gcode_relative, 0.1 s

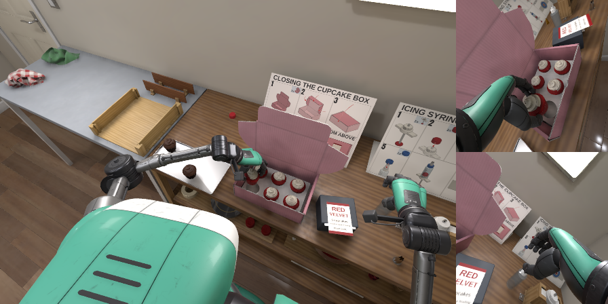R 531 -356 240, 43 7 -90, 89 14 44, 34, tips 15 23 125, 21 71 125, 4 71 125, -12 72 122, -28 74 110. L 483 49 131, -1 0 -100, -76 64 1, 50, tips 15 -14 124, 24 -79 125, 7 -80 125, -10 -42 59, -22 -40 54. Base. Camera 32 -150 913, 51 33 -79, 47 -88 -7

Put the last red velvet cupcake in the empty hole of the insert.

T1 G91 G1 X0.0 Y0.0 Z0.0 A0.0 B0.0 C0.0 S33.8
T2 G91 G1 X-0.5 Y-0.2 Z-0.2 A0.0 B0.0 C0.0 S35.4
